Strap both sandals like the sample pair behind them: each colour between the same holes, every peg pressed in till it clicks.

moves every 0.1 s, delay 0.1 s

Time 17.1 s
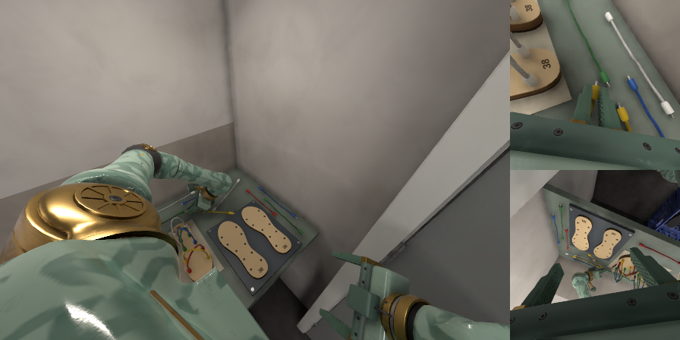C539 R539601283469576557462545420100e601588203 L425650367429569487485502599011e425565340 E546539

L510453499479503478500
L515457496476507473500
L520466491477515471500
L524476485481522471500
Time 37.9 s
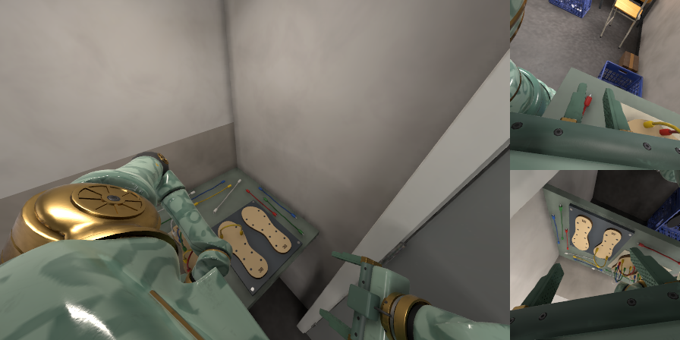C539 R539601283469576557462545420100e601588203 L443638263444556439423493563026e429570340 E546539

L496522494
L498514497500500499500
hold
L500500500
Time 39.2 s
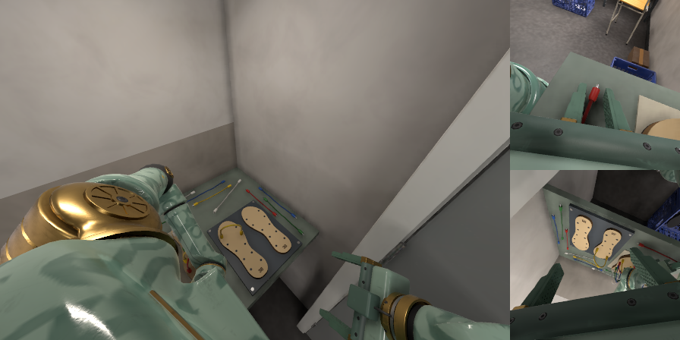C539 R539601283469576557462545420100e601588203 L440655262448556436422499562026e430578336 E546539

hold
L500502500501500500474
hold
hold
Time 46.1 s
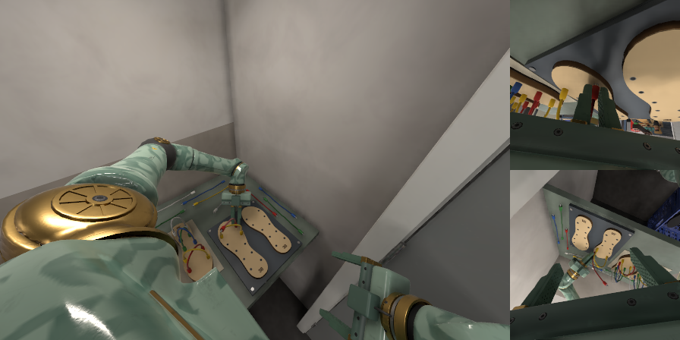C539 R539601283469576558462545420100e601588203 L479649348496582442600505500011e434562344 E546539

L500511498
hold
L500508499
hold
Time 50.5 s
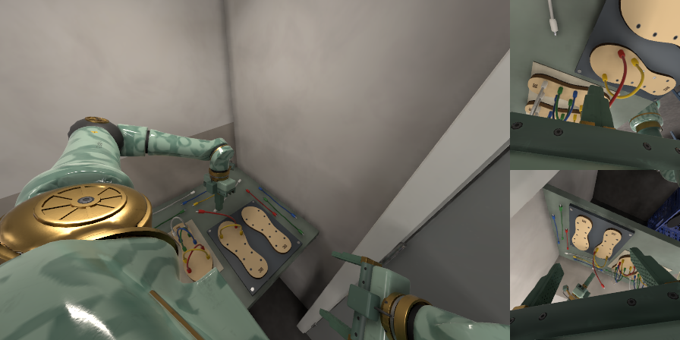C539 R539601283469576557462545420100e601588203 L464627350490596472582492444000e411545336 E546539

L500498500
L501491502
L502482505
L502478505
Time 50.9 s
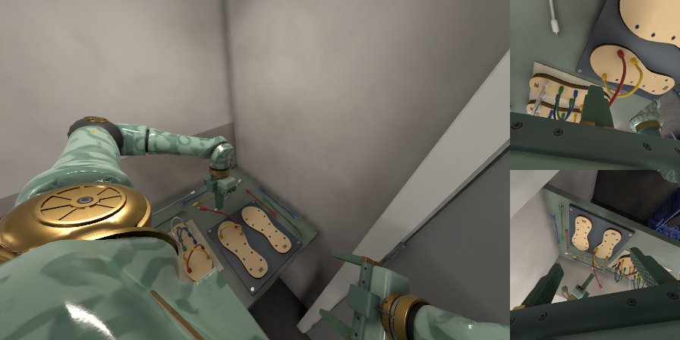C539 R539601283469576557462545420100e601588203 L465624351490596472582492443000e411545336 E546539

L502480505
L501488503
hold
L499500500500500501500
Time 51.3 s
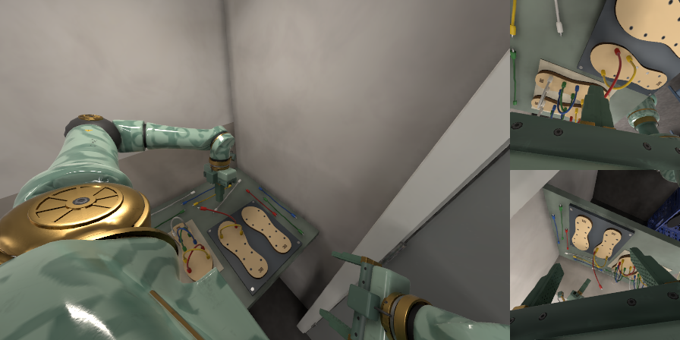C539 R539601283469576557462545420100e601588203 L466618352490596472582492443000e410544335 E546539

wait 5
L500500499
hold
hold
hold
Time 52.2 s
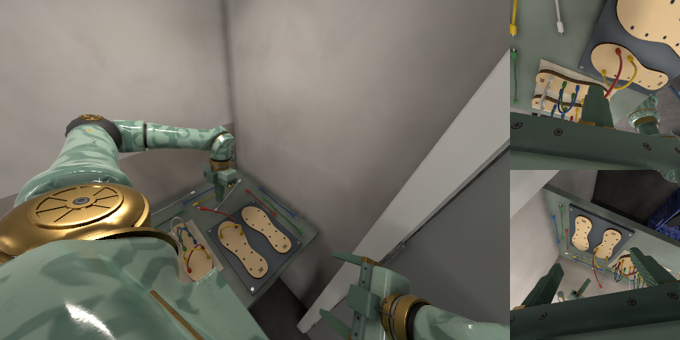C539 R539601283469576557462545420100e601588203 L466618352489596472582493443000e411544336 E546539

R500498500e503494500 L500498500
R500493500e506483500 L500493500e500494499
R500486499501500499500e507473500 L500486499e499488499
R500480499e507466500 L500480499e499483498
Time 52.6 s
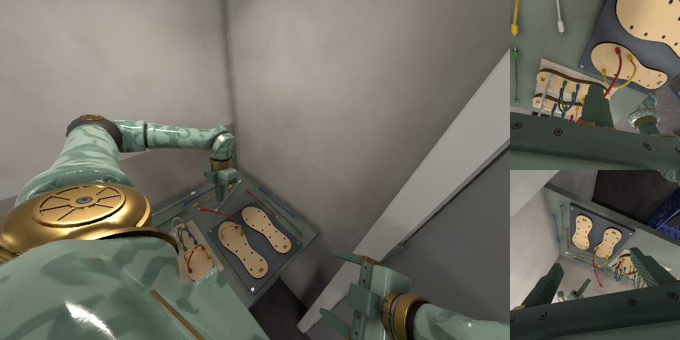C539 R539601283469576558462546420100e603586204 L466618353489596472582493443000e411545336 E546539

R500475499e507462501 L500475499500500499500e498481498
R500475499e505465500 L500476499e498481498
R499478499e503470499 L500479500e499483499
R500480500e501472499 L500480500e500483499
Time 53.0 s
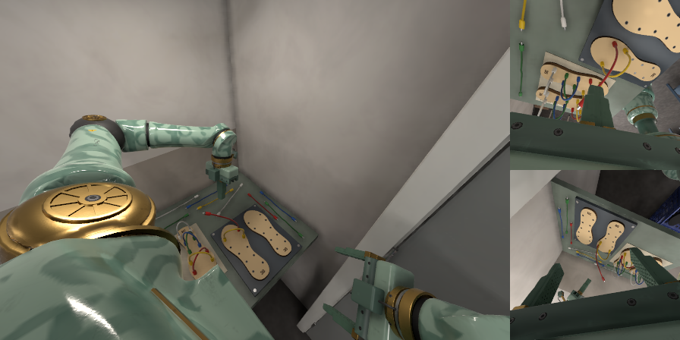C539 R541599285470576558462546420100e607580205 L468616354490596472582492444000e412546337 E546539

R500480500e501472498 L500480500e500483499
R500480500e501472498 L500479500e500482499
R500480500e501473498 L500480499e500482499
R500480499e500474498 L500480499e500482499
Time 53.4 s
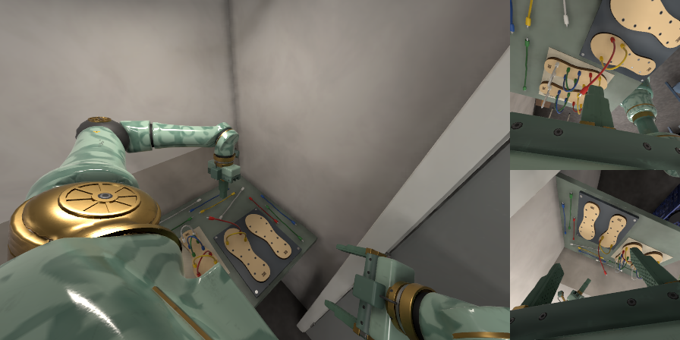C539 R542599286470575558462547420100e609577206 L469616356490596472582492443000e413547338 E546539

R500478499e501472499 L500479499e500481499
R500479500e501472499 L500479500e500482499
R500480500e501473499 L500479500e500482499
R500481500e501474499 L499481499e500483499
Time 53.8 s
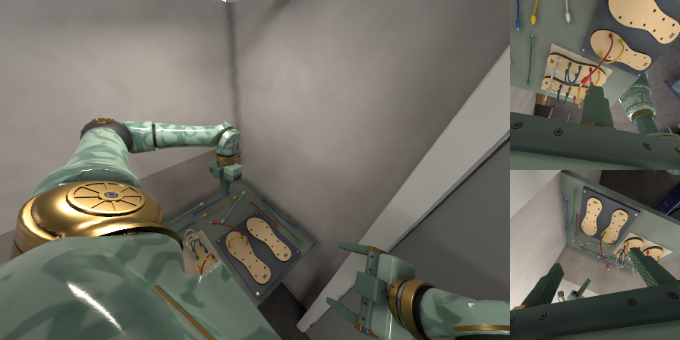C539 R543599287470576558462547420100e611573207 L470616357490596473582492443000e414547338 E546539

R500485499e500476498 L500485500e501485500
R500492499499500500500e500482498 L500492500e501490500
Re501491499
hold
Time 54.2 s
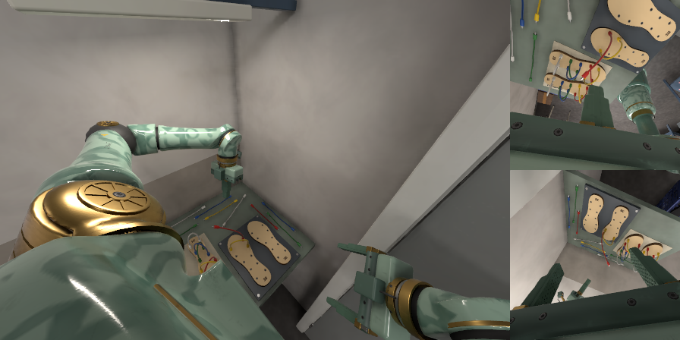C539 R544602288470576558462546420100e612571207 L471619358490596472582492443000e415549339 E546539

hold
hold
hold
L502485498497498496500
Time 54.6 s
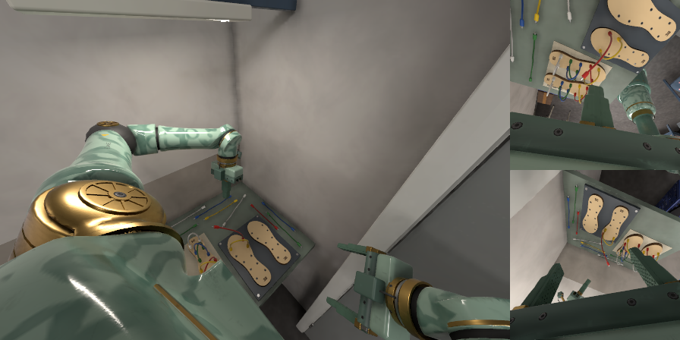C539 R544601288470576557462546420100e612570207 L471618358490596473582492443000e415549339 E546539

L505472497494495491526
L509470494491491484500
L512475491488487479500
L514481491486483478500
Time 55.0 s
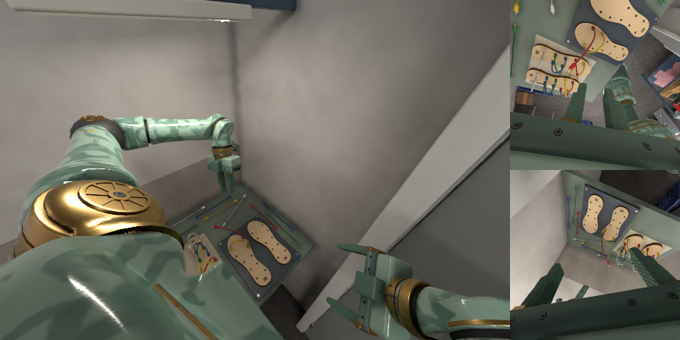C539 R544601288470576557462546420100e612570207 L474609356509592463584473453026e412545336 E546539

L515487492486480479500
L515492493485477480500
L514494494484474482500
L513497496484471485500
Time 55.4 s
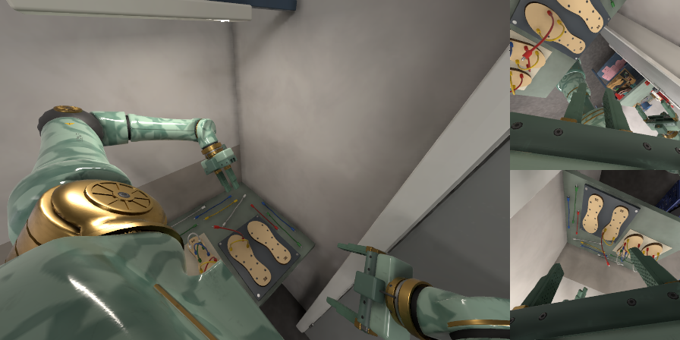C539 R544601288470576557462546420100e612570207 L480604353543578454581444482026e406538331 E546539

L512499497484469488500
L511502498483466491500
L511505499483464493500e489494487
L509507500484463496500
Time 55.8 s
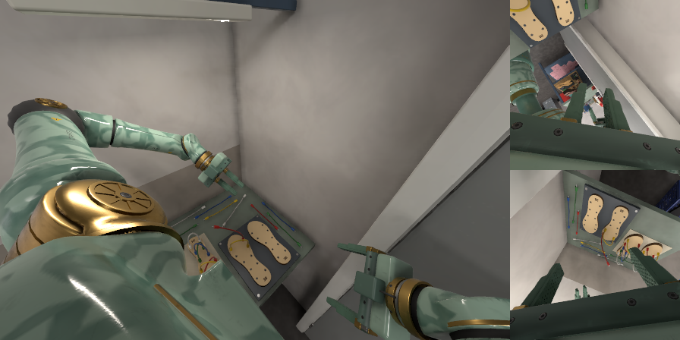C539 R544601288470576557462546420100e612570207 L486603351578555470563432538026e401533327 E546539

L507508501484462499500
R500499500 L505511501485463502500
L503512501487465505500
L501512501489468507500
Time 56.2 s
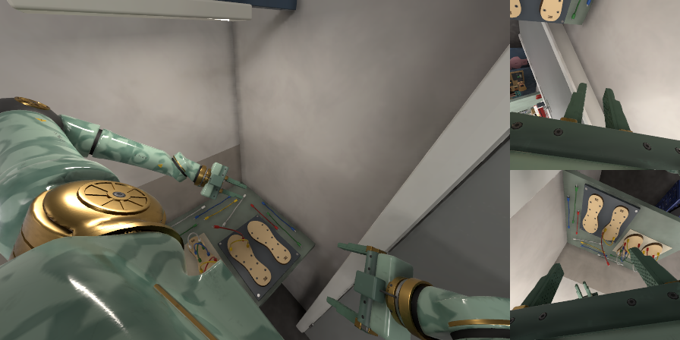C539 R544601288470576557462546420100e612570207 L489607352586551500534443575026e397531322 E546539

L500512501490472508500
L499512501492475509500
L498512501493476511500
L497511501494477512500
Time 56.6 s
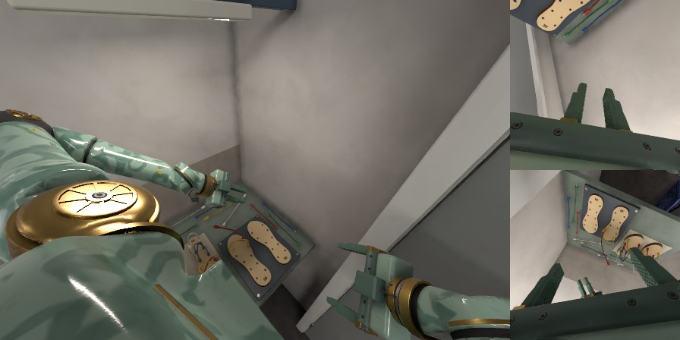C539 R544601288470576557462546420100e612570207 L489613352572564529500459591026e394535318 E546539

L497511500494479512500
L496512499495480513500
L496512499495480515500
L495511499495481516500
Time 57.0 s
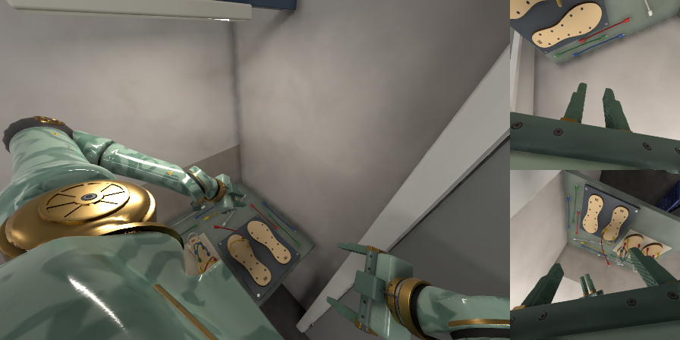C539 R544601288470576558462546420100e612570207 L487618352547578541478465591026e397540323 E546539

L494512498496481517500
L494512497496481520500
L493512496495482522500
L492513496494482525500
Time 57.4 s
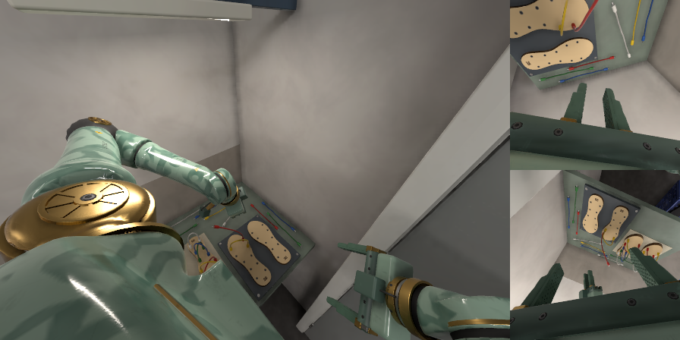C539 R544601288470576558462546420100e612570207 L485623351513589544462464585026e410546335 E546539

L492514495494483527500
L492513494494484529500
L491512493493486531500e562509519
L491512492491488533500e564504515
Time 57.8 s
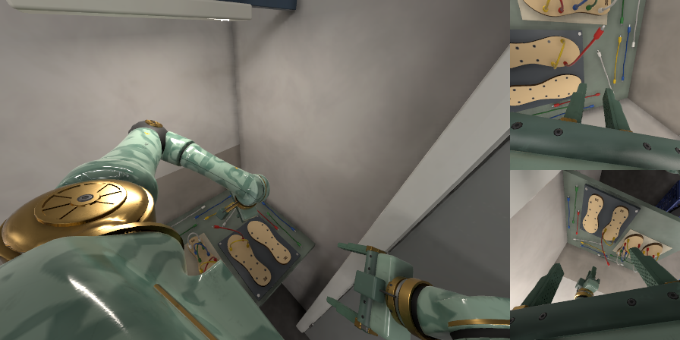C539 R544601288470576557462546420100e612570207 L481629348467588533459455579026e432552347 E546539

L491512492490489535500e568506509
L490513492487491538500e570513501
L490513491484493539500e568519493
L491513492483496535500e559524487
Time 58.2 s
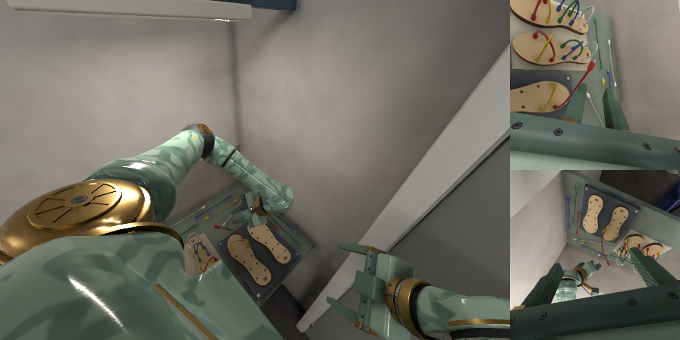C539 R544601288470576558462546420100e612570207 L477634345422561512473450582026e461556351 E546539

L491513494483499530500e547528482
L490512496485500523500
L490512498488500516500
L488514500491500511500
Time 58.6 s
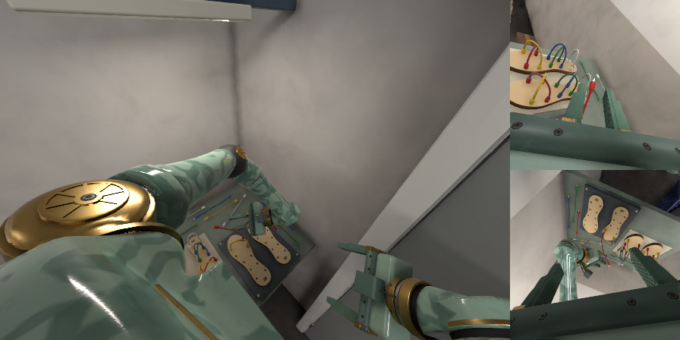C539 R544601288470576558462546420100e612570207 L473640344403526500490463592026e482567344 E546539

L487514501493501507500
L491509500496501503500
hold
hold
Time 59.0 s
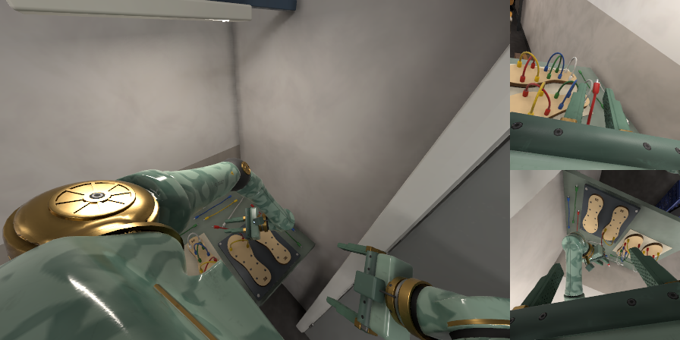C539 R544601288470576557462546420100e612570207 L469644344401517499494470595026e484575339 E546539

hold
L492504503
L483508506501500499500
L480509505
L484507503
